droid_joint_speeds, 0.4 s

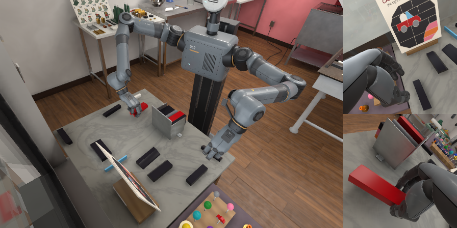R joints 89 80 -106 108 137 -41 -71, 506 -214 53, 2 0 -100, 6 100 0, 34, tips 16 21 124, 26 71 125, 6 72 124, -13 42 57. L joints 57 79 -45 99 89 -67 29, 631 298 231, -16 -20 -97, -98 15 13, 35, tips 16 -21 124, 26 -73 124, 6 -72 125, -13 -41 67. Torso joints 673. Base. Camera 1124 376 854, -63 -35 -69, -53 85 6

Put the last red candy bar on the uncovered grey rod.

[0.00, -0.13, 0.18, -0.16, 0.12, -0.56, -0.54, 0.79, 0.000, 0.000, 0.000, 0.000, 0.000, 0.000, 0.000, 0.000, 0.000, 0.000, 0.000, 0.000, 0.00, 0.00, 0.00, 0.00, 0.00, 0.00, 0.00, 0.64, 0.000, 0.000, 0.000, 0.000, 0.000, 0.000, 0.000, 0.000, 0.000, 0.000, 0.000, 0.000, -0.001, 0.000, 0.000, 0.000]
